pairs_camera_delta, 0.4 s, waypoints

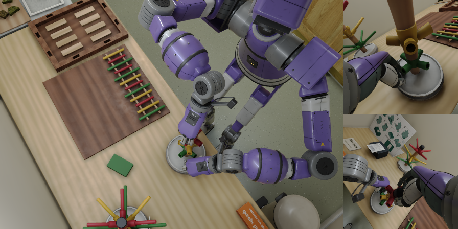R 73 60 1070, 7 26 96, -55 82 -18, 37, tips 15 21 125, 24 73 125, 6 73 125, -10 41 65. L 82 191 1260, -8 15 99, 97 -20 11, 7, tips 15 -36 124, 24 -58 125, 6 -58 125, -10 -41 66. Base. Camera 1266, 6 -40 -92

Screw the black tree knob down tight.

R: position x=+0 y=+0 z=+1 rotation rx=+3.9 ry=-21.7 rz=-51.4 grip=-1 thumb thumb_x=+0 thumb_y=+0 thumb_z=+0 index index_x=+0 index_y=+0 index_z=+0 middle middle_x=+0 middle_y=+0 middle_z=+0 ring ring_x=+0 ring_y=+0 ring_z=+0 | L: position x=+2 y=+4 z=+12 rotation rx=+0.6 ry=+1.1 rz=-0.5 grip=+8 thumb thumb_x=+0 thumb_y=+1 thumb_z=+0 index index_x=+0 index_y=+0 index_z=+0 middle middle_x=+0 middle_y=-15 middle_z=+6 ring ring_x=+0 ring_y=+0 ring_z=+0 | base forward=+0 left=+0 turn_left=+0.0
